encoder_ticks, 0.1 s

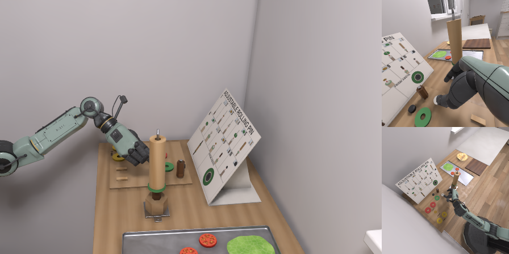R joints 8 22 100 -41 -82 101, 715 -231 915, 70 -16 -70, -22 -97 0, 28, tips 20 23 149, 20 88 150, 8 52 90, -13 48 80. Torso joints 564. Camera 192 -1276 1643, 49 74 -46, 85 -52 6
2143,2294,3190,1587,1118,3201,28,20,23,149,20,88,150,8,52,90,-13,48,80,564

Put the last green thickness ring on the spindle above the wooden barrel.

2109,2331,3096,1561,1121,3252,28,20,23,149,20,88,150,8,52,90,-13,49,80,564
